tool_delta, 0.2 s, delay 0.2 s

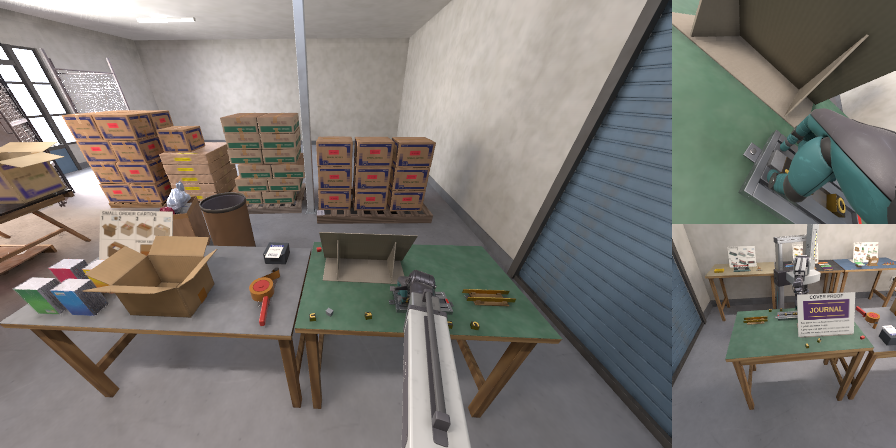R 275 749 663, 0 100 1, 4 -1 100, 14, tips 16 23 122, 15 71 123, 7 33 74, -8 29 69, -17 31 60. Base. Camera 786, 0 51 86, 100 0 0

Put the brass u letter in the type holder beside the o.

R516500480500500504504t499498500i499503500m500501507r499502507l499501508 B500500500
